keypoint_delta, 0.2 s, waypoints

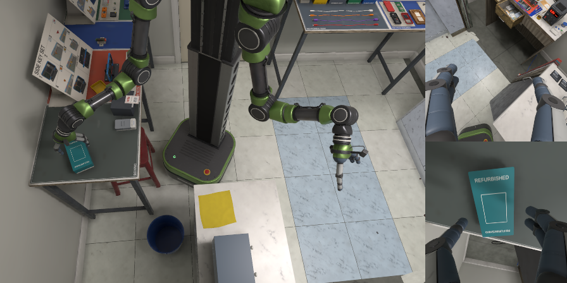R -576 1233 584, -1 100 0, 88 1 47, 100, tips 0 -59 146, 12 58 147, -12 58 146. L 586 986 391, 47 77 -44, -62 -7 -78, 126, tips 0 75 145, 12 -74 147, -12 -74 147. Base. Camera 1332, 6 89 46, 100 -6 0

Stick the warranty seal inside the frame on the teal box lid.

R537476531480482506452512444t500511500i500488500m500489500 L500500500500500500500500500 B500500500
